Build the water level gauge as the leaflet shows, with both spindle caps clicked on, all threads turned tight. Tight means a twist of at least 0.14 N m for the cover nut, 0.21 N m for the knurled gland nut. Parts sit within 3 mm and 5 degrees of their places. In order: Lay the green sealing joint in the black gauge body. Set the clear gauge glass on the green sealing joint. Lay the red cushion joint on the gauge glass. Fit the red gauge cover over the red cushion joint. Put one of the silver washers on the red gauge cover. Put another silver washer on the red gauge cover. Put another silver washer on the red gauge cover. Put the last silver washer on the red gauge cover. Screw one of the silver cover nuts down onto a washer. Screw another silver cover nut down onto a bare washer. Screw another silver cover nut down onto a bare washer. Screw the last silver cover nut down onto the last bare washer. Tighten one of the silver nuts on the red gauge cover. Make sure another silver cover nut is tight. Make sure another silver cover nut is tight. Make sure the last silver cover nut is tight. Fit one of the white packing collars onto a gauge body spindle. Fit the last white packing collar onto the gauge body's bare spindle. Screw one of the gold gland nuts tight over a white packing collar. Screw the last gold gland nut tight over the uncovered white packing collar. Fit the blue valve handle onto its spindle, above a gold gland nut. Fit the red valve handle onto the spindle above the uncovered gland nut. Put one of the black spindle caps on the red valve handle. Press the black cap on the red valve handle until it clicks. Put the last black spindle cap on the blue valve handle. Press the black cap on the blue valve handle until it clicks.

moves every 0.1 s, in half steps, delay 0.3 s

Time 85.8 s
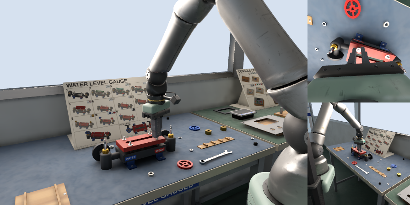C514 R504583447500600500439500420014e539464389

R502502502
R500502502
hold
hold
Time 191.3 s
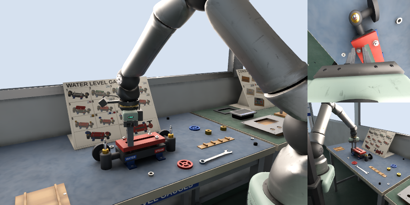C514 R480584433500600500473500596021e530469383

R500500500500384500500e523498534
R500500500500384500500
R500500502500386500500
R500500500500386500500
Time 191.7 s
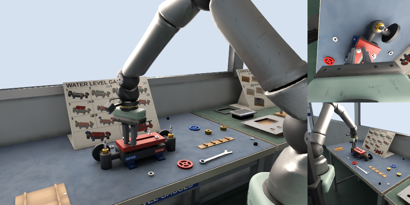C514 R480584433500600500409500542021e534468389

R500500500500384500500
R500500500500386500500
R500500500500386500500
R500500500500386500500
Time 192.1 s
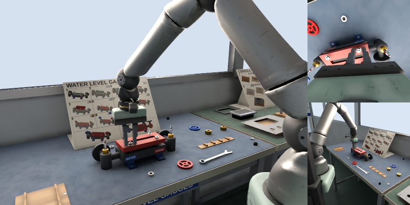C514 R480584434500600500410500456021e539468396

R500500500500386500500e521508536
R500500500500384498500
R500500500500384500500
R500500498500386500500
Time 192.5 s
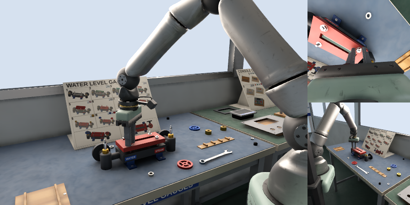C514 R480584433500600500477500403021e543468401

R502500500500386500500
R500502500500386500500
R500500500500386500500
R500500500500388500500e524518538
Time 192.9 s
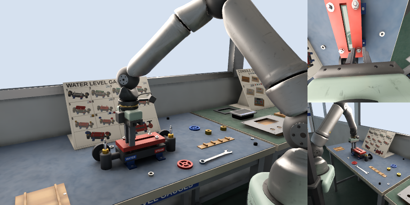C514 R480584433500600500561500421021e548470409

R500500500500398500500
R500500502500412500500
R500500500500430500500
R500500500500450500479
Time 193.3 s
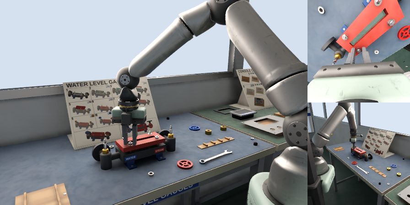C514 R480584433500600500600500495021e552473416

R500500500500472500500
hold
hold
hold
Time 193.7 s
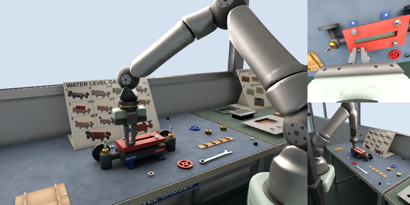C514 R480584434500600500591500541012e555476421

hold
R500516500
R500528500500506500500
R500530500498532500500
R500528500498564500500
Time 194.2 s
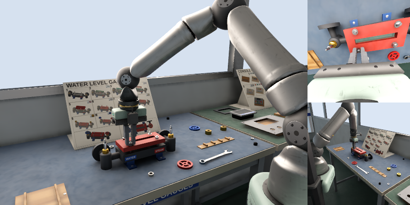C514 R480584434500600500591500543012e555476421

R500528498498588498500
R500528498498604498500
R500528498500610500500
R500528498500610500500
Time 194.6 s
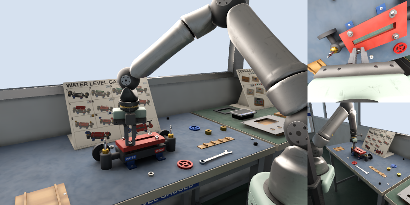C514 R480585434500600500599500511012e554475419

R500528498500610500500e474498480
R500528498500612500500
R498528500500612500500
R498528500500610500500
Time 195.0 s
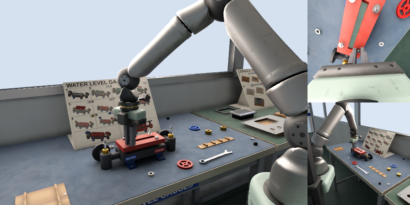C514 R480585434500600500576500435012e549472412

R498528500500610500500
R498528500500612500500
R498528500500610500500
R498528500500610500500
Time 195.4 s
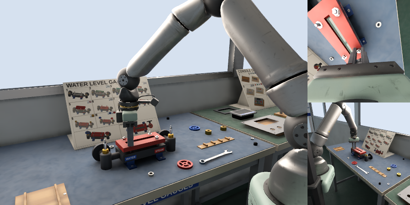C514 R481585433500600500503500400012e545469406

R498528500500612500500
R498528500500612500500
R498528500500610500500e474510482
R500528500500608500500
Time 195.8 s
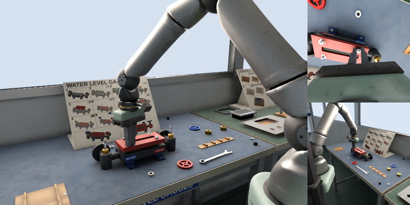C514 R480585433500600500428500431012e540468399

R500528500500600500500
R500528500500586500500
R500528500498566500500
R500526500498550500500
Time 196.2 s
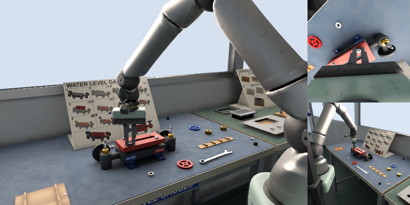C514 R480585433500600500400500505012e537468393

R500526500500542498500
R500526500500540498500
R500526500500538500500
R500526500500540500500
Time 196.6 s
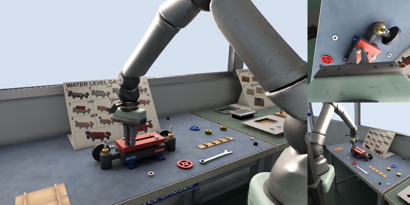C514 R480585433499600500413500549012e534468389

R500526500500540498500
R500526500500540498500
R500526500500540500500
R500526500500540500500
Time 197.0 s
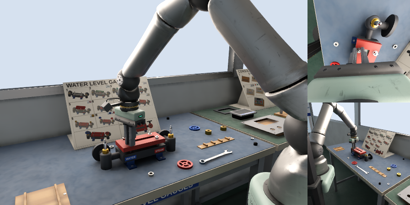C514 R480585433500600500430500571012e532469387

R500526500500540498500
R500526500500542498500
R500526500500542500500
R500526500500542500500
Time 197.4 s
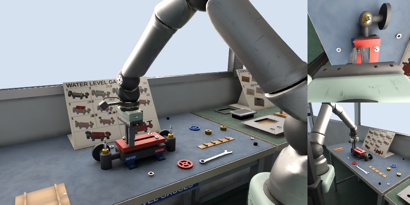C514 R480585433499600500453500588012e531469385

R500526500500540498500
R500526500500540498500
R500526500500536500500
R500526500500528500500
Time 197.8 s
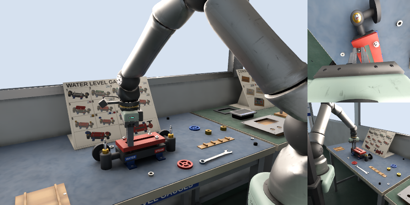C514 R480585433499600500480500598012e529470382

R500526500500516498500
hold
hold
R502512500e501502508
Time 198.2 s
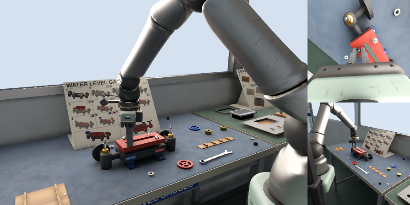C514 R480585433499600500501500600013e527470380

R502500500500502500510
R502496500500502500508
hold
hold
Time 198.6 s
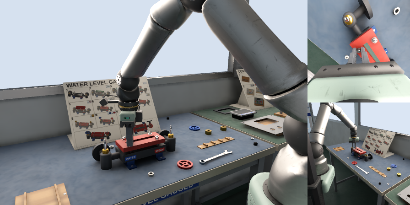C514 R480585433500600500502500600018e528470380

hold
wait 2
R504480502
R517460507500496500500
R546456520500490500500
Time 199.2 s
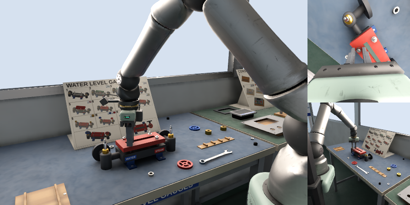C514 R480584433500600500503500600021e528470380

R575468531500482500500
R596484540500478500500
R608500544500474500500
R611508546500474498500
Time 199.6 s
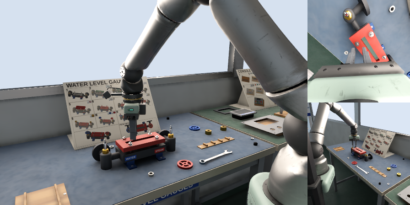C514 R485577436500600500500500600021e534466380

R611510546500474498503
R610512544500474500500
R610512544500474500500
R611512546500474500500
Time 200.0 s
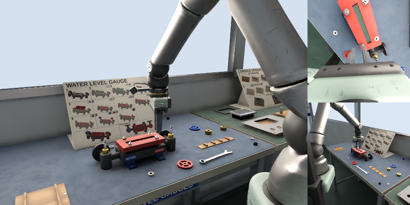C514 R508576445500600500481500598021e545460385

R611512546500474498500
R611512546500474498500
R610512544500474500500
R611512546500474500500
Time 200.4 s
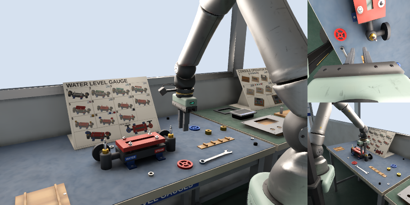C514 R533578455499600500462500592024e554459391

R611510546500474500500
R611512546500472500500
R611512546500472498503
R611512546500474498500e550516546
